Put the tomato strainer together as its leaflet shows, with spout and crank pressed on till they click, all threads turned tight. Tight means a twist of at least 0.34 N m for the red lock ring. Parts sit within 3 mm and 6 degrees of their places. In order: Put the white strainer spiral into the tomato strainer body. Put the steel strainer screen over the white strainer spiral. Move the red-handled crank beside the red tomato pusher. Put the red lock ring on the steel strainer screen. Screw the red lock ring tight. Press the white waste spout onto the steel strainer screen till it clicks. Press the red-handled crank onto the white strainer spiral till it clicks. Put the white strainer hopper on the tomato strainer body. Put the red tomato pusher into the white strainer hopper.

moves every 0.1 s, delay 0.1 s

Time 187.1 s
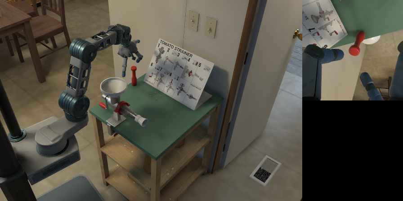C541 R471755634514591539407499536056t500462657i624500638m500537656r376500638e423685548

R498525509500501499500
R499512503
hold
R500500500
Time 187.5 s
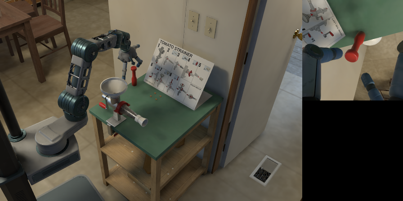C541 R471764638515591539407500537061t500460657i624500638m500540658r376500638e423687553

hold
R501503502
R502509504
R504517508
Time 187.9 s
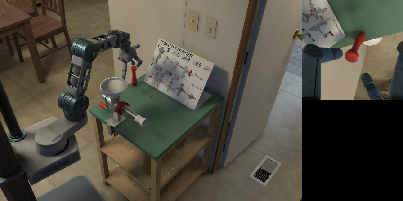C541 R471765638515591539407500537061t500460657i624500638m500540658r376500638e423688554

R505523511
R505524511
R503518509
R502511505
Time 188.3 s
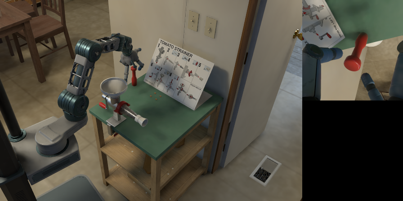C541 R473774643515591539407500537061t500460657i624500638m500540658r376500638e426691559

R501505502
hold
hold
Rt500503500m500496500
Rt500512500m500488500
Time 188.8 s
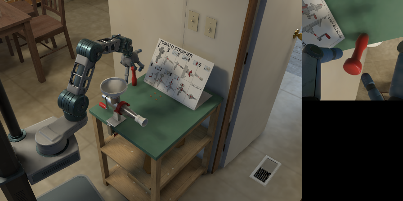C541 R473776644515591539407500537061t500460657i624500638m500540658r376500638e427693561

Rm500488500
Rt500512500m500488500
Rt500512500m500488500
Rt500506498i499500501m500490497r502500502
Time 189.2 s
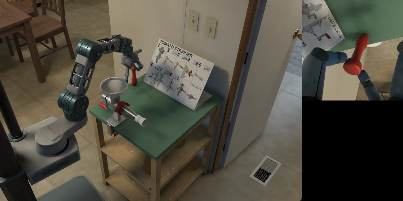C541 R473776644515591539407500537035t500473658i624500638m500527658r376500638e427693561

Rt500515492i496500503m500475487r506500505
Rt500524484i493500506m500461473r507500506
Rt500527484m500459471r507500506
Rt500528484i493500505m500458470r507500505
